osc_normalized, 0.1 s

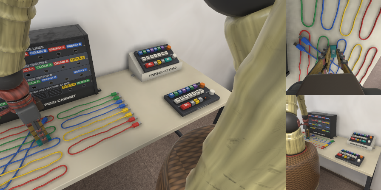R 409 512 30, -1 0 -100, -86 -50 1, 21. Base. Camera -57 274 570, 72 -24 -65, -29 -96 3

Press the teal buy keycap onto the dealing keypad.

[0.004, -0.083, 0.070, -0.004, 0.003, 0.083, 0.77, 0.000, 0.000, 0.000]
